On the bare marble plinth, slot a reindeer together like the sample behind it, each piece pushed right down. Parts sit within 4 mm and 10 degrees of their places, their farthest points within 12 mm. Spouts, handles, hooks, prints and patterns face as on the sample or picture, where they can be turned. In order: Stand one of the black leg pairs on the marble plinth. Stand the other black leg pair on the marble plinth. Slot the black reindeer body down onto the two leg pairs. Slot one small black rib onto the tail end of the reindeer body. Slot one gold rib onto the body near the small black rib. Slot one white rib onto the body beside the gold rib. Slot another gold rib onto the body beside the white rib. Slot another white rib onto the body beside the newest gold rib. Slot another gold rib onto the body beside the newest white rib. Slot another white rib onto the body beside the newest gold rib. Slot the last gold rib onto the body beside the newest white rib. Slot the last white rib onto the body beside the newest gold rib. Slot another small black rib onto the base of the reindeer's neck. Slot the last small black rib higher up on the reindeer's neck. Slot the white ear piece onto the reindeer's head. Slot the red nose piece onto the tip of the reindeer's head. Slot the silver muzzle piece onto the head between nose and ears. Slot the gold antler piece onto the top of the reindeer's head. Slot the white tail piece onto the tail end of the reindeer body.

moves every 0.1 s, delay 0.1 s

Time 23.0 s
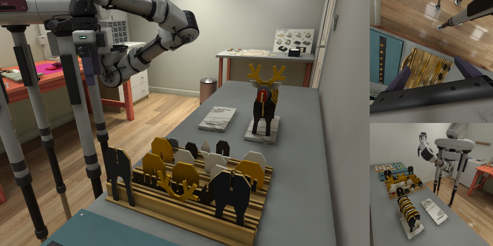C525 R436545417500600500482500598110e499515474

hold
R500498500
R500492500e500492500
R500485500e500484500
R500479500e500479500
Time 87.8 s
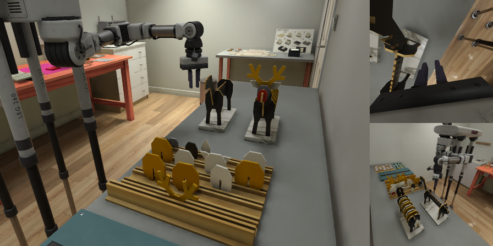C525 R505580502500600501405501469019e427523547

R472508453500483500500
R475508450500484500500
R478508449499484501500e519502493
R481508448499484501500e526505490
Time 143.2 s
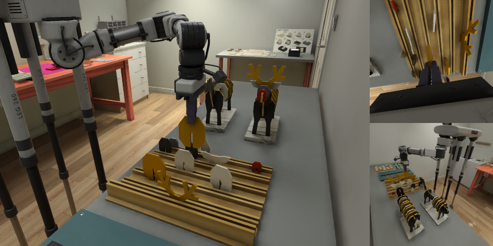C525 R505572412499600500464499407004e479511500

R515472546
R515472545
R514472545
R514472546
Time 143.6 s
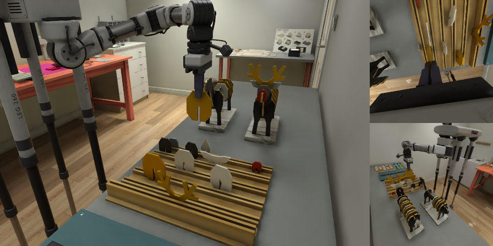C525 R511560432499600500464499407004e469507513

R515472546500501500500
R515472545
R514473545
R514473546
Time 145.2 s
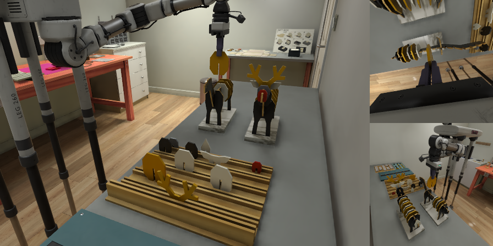C525 R537549515499600499463499407004e451509533

R505524515
R503520506
R501514502
R500508500
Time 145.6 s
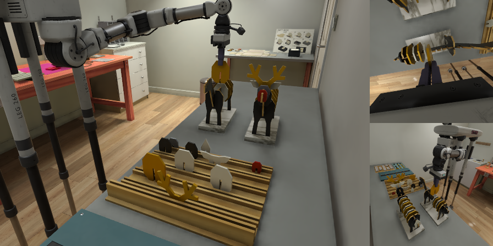C525 R539559521499600500463499407004e451513534

R500505500
R500505500
hold
hold
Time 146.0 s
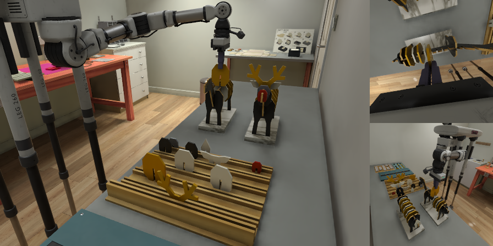C525 R539562521499600500463499407004e451514534

hold
hold
R499502499
R499504499500501500500
R500506500
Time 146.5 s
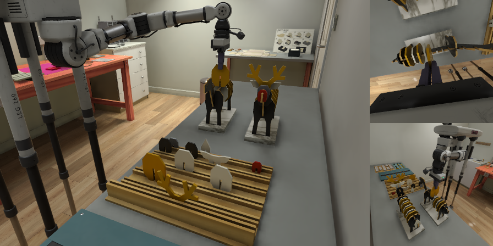C525 R538563521499600500463499407004e450515534

R500509500
R500514500
R500519500
R500528500
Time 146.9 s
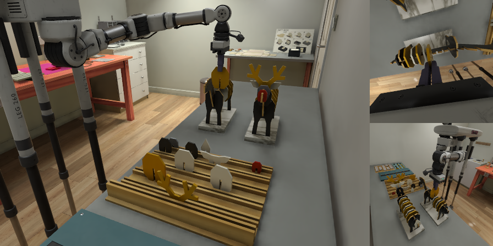C525 R538565521500600500462500408004e450516535

R501534500
R501534500
R500532500
R500532500
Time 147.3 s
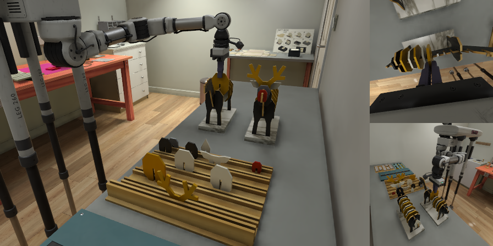C525 R538573520500600500462500407004e450521536

R500530500
R500523501
hold
hold
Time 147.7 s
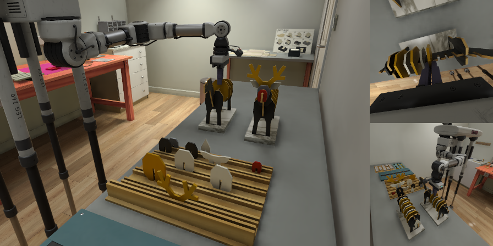C525 R538579520500600500462500408004e450523536

hold
R501518500
R501524500
R500523500
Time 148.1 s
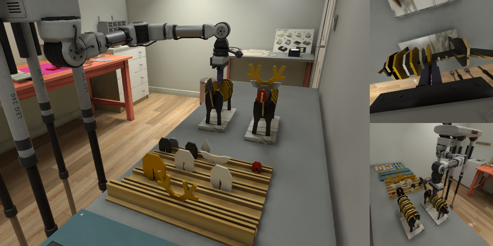C525 R538582520500600500462500408004e450524536

R500518501
hold
hold
R500508500
R500504500
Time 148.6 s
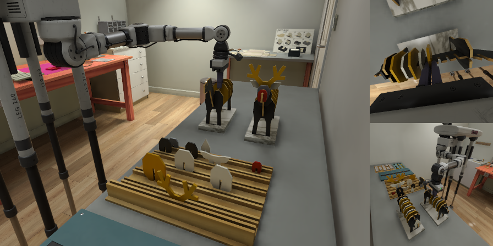C525 R538583520500600500462500408004e450525536

R500503500
hold
R500503500500500500500
hold
R500503500500500500510
R500503500500500500509
hold
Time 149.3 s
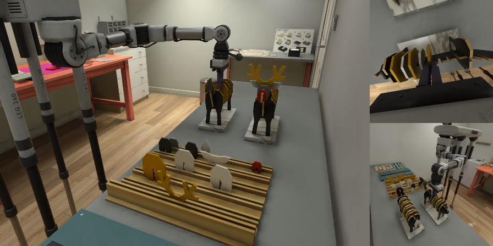C525 R538583520500600500462500408004e450525536

hold
R500499500
R500487500
R498474499
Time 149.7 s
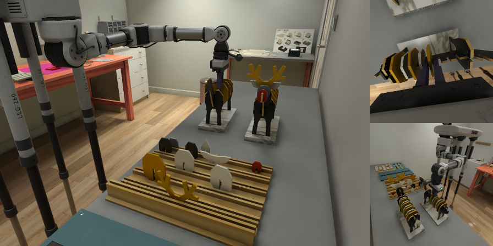C525 R538582520499600500462500408013e450524536

R489470490
R478474480500500500505
R469485472
R464498467
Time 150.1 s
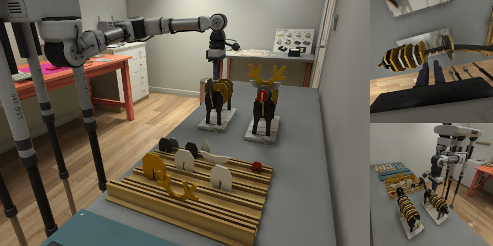C525 R530571513500600500462500408013e444518539

R463505463500501501500
R465507461
R469507458
R473507456e501503500
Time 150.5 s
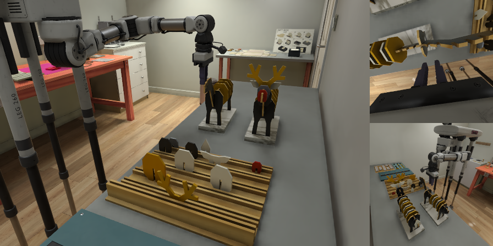C525 R515573496500600501461500408018e438517542

R478507453e508505497
R482507451499501500500
R486506450
R488506450500501501500
